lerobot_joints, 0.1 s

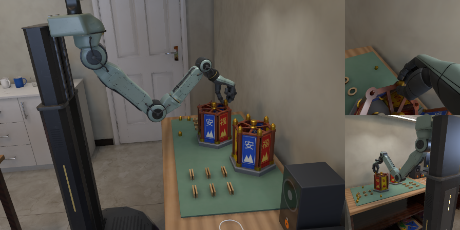R joints -13 34 100 2 -94 -2, 722 174 230, 5 2 -100, 96 28 5, 17, tips 20 39 148, 31 74 150, 8 76 150, -14 52 68. Torso joints 606. Base. Camera 394 -1309 774, 2 93 -38, 100 -5 -7
{"j1.pos": -12.8, "j2.pos": 33.9, "j3.pos": 100.1, "j4.pos": 2.3, "j5.pos": -93.9, "j6.pos": -2.5, "grip.pos": 14, "thumb_x.pos": 19.7, "thumb_y.pos": 39.0, "thumb_z.pos": 148.0, "index_x.pos": 31.1, "index_y.pos": 73.6, "index_z.pos": 149.7, "middle_x.pos": 7.7, "middle_y.pos": 75.9, "middle_z.pos": 149.5, "ring_x.pos": -13.6, "ring_y.pos": 51.8, "ring_z.pos": 67.5, "t1.pos": 605.7, "forward.pos": 0.0, "left.pos": 0.0, "turn_left.pos": 0.0}

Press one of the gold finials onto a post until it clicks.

{"j1.pos": -12.8, "j2.pos": 33.9, "j3.pos": 100.1, "j4.pos": 2.3, "j5.pos": -94.0, "j6.pos": -2.5, "grip.pos": 31, "thumb_x.pos": 19.6, "thumb_y.pos": 28.0, "thumb_z.pos": 148.0, "index_x.pos": 30.1, "index_y.pos": 84.6, "index_z.pos": 149.7, "middle_x.pos": 8.7, "middle_y.pos": 86.9, "middle_z.pos": 149.5, "ring_x.pos": -13.6, "ring_y.pos": 50.8, "ring_z.pos": 73.5, "t1.pos": 605.7, "forward.pos": 0.0, "left.pos": 0.0, "turn_left.pos": 0.0}
